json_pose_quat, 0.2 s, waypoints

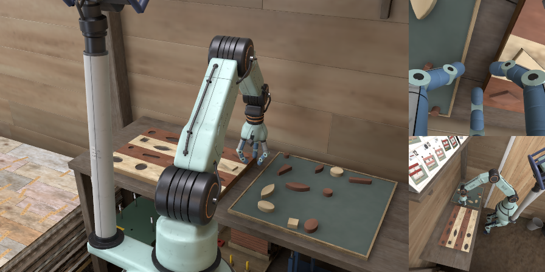R 540 104 75, 0 1 -100, 23 97 1, 38, tips 0 -27 147, 24 14 146, -24 14 147. Base. Camera -691 -475 904, 74 47 -48, 52 -85 -3
{"arm": {"position": [0.540, 0.104, 0.075], "rotation": [0.001, -0.114, -0.994, -0.003], "gripper": 0.038, "thumb": [0.000, -0.027, 0.147], "index": [0.024, 0.014, 0.146], "middle": [-0.024, 0.014, 0.147]}, "base": [0.000, 0.000, 0.000]}

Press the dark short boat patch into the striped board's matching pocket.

{"arm": {"position": [0.594, 0.026, 0.075], "rotation": [0.001, -0.107, -0.994, 0.000], "thumb": [0.000, -0.027, 0.146], "index": [0.024, 0.014, 0.147], "middle": [-0.023, 0.013, 0.146]}}
